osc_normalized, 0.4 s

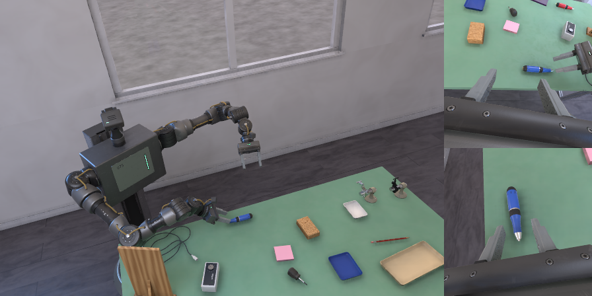R 576 199 59, 37 68 -64, 88 -48 -1, 46. L 539 440 214, 63 -47 -62, -60 -80 0, 72. Base. Camera 1507 -569 1319, -62 53 -57, 69 72 -9

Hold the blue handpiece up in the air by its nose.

[0.000, 0.010, -0.010, -0.004, 0.006, -0.012, 0.16, 0.014, -0.010, -0.005, -0.008, 0.002, -0.014, -0.26, 0.000, 0.000, 0.000]
